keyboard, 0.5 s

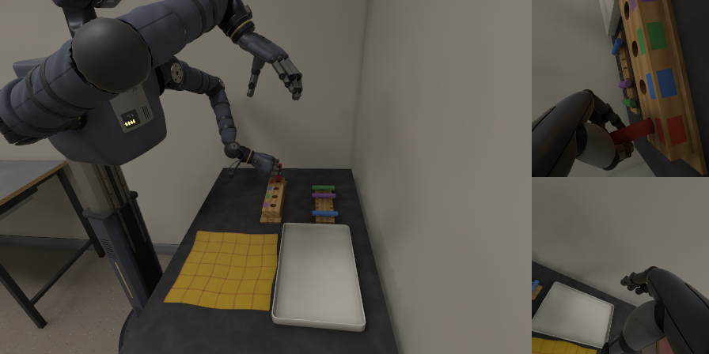R 7 161 674, 0 100 0, 95 0 -32, 96, tips 15 -12 123, 21 106 124, 4 106 125, -13 107 122, -28 104 102. L 15 597 1062, 66 57 49, -61 1 79, 8, tips 16 -31 124, 15 -63 125, 7 -45 63, -11 -43 56, -22 -42 51. Camera 685, -3 50 86, 100 7 0

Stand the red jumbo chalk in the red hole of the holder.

L> a5 f20 s4 i3 l5 x8
